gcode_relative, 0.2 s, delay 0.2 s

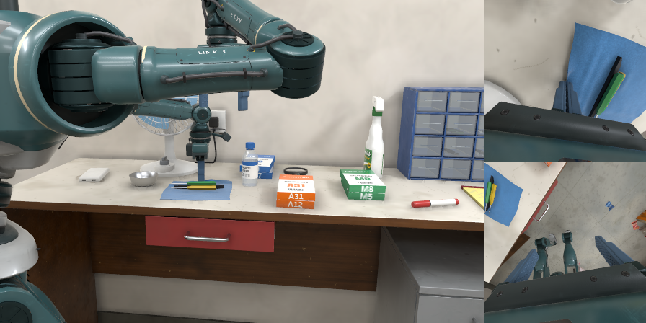R 379 -172 395, 0 0 -100, 0 -100 0, 110. L 614 173 120, -1 -1 -100, -70 -72 2, 2. Base. Camera -247 -827 469, 71 67 -22, 69 -72 1

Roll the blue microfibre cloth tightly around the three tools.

T2 G91 G1 X-6.3 Y-6.6 Z12.6 A1.4 B-1.6 C0.0 S3.4
